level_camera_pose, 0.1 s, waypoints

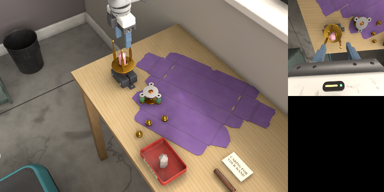R -79 702 817, 0 100 1, 54 1 -84, 57. Camera 926, -1 78 62, 100 1 0
R480675454500600501554501416057

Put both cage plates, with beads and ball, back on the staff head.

R487682447501600501556500417076
